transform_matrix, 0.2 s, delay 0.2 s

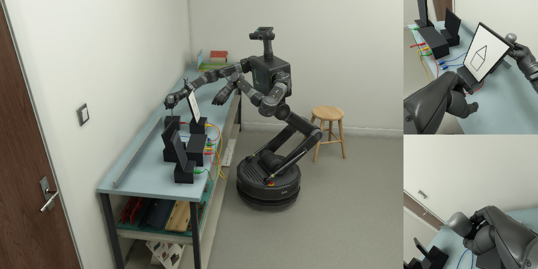R 763 35 176, 37 89 -26, 92 -39 0, 30, tips 14 25 124, 22 70 125, 3 70 126, -13 62 121, -28 87 110. L 486 97 172, 22 -66 -72, -76 -58 29, 11, tips 15 -28 125, 15 -65 125, 6 -44 75, -10 -40 66, -21 -39 60. Base. Camera 1204 2104 1078, -26 -84 -47, -95 32 -5
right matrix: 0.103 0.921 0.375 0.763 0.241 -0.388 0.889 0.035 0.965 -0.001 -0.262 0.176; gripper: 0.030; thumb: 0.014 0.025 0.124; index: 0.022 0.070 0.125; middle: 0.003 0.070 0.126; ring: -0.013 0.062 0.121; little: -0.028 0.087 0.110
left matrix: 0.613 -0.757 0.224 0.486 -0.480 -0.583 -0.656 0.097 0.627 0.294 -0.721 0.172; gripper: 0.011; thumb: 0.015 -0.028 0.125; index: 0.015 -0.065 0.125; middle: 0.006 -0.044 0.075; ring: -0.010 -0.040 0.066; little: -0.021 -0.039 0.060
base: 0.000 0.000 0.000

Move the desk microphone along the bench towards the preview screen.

right matrix: 0.100 0.921 0.377 0.763 0.241 -0.390 0.889 0.035 0.965 0.002 -0.261 0.176; gripper: 0.015; thumb: 0.023 0.069 0.102; index: 0.020 0.043 0.116; middle: 0.004 0.052 0.119; ring: -0.012 0.058 0.120; little: -0.028 0.088 0.110
left matrix: 0.613 -0.758 0.225 0.485 -0.481 -0.583 -0.655 0.097 0.628 0.293 -0.721 0.172; index: 0.015 -0.065 0.126
